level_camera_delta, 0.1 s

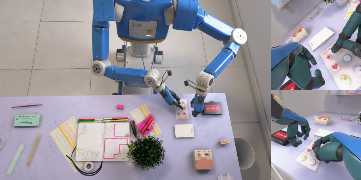R 266 1175 416, 66 74 11, 17 0 -98, 0, tips 33 78 95, 28 106 124, 6 40 64. L 354 1192 359, -7 100 0, -3 0 100, 8, tips 17 -30 106, 18 -63 108, 6 -43 74. Base. Camera 1210, 2 93 37, 100 -2 0

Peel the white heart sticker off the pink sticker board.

R500499500t500501500i501504498m500500500 L498504505500500500501t500500499i500500500m500500501 B500500500
